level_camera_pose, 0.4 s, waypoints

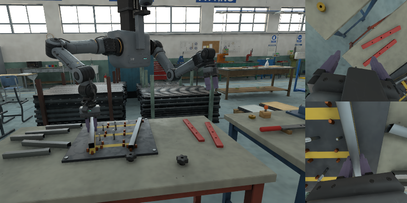R -324 367 862, 0 100 0, -95 0 -30, 25. L 367 201 1089, 13 97 -21, -68 -7 -73, 94. Base. Camera 409, -1 25 97, 100 2 0
R419592466500600500405500470025 L592550522513597479432493427094 B500500500

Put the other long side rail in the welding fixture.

R419594466500600500405500470000
